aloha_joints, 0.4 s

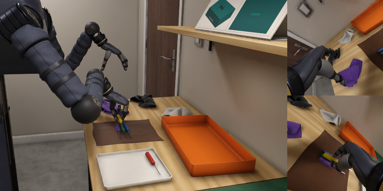R joints 37 19 -79 113 4 -93 79, 411 9 60, 0 0 -100, 100 3 0, 5, tips 16 32 124, 16 60 125, 7 45 63, -10 43 56, -22 42 51. L joints 12 31 -2 142 29 -110 27, 413 253 239, 0 0 -100, -100 0 0, 96, tips 15 12 123, 21 -106 124, 4 -106 125, -13 -107 122, -28 -104 102. Torso joints 774. Base. Camera 264 -1173 520, 20 94 -28, 98 -20 2
[0.209, 0.541, -0.042, 2.483, 0.498, -1.922, 0.474, 1.00, 0.015, 0.012, 0.123, 0.021, -0.106, 0.124, 0.004, -0.106, 0.125, -0.013, -0.107, 0.122, -0.028, -0.104, 0.102, 0.644, 0.334, -1.385, 1.967, 0.062, -1.622, 1.374, 0.05, 0.016, 0.032, 0.124, 0.016, 0.060, 0.125, 0.007, 0.045, 0.063, -0.010, 0.043, 0.056, -0.022, 0.042, 0.051, 0.774, 0.000, 0.000, 0.000]

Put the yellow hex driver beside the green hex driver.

[0.209, 0.541, -0.042, 2.483, 0.498, -1.922, 0.475, 1.00, 0.015, 0.012, 0.123, 0.021, -0.106, 0.124, 0.004, -0.106, 0.125, -0.013, -0.107, 0.122, -0.028, -0.104, 0.102, 0.623, 0.337, -1.396, 1.928, 0.037, -1.576, 1.384, 0.00, 0.017, 0.043, 0.121, 0.017, 0.051, 0.123, 0.007, 0.045, 0.063, -0.011, 0.043, 0.056, -0.021, 0.042, 0.051, 0.774, 0.000, 0.000, 0.000]
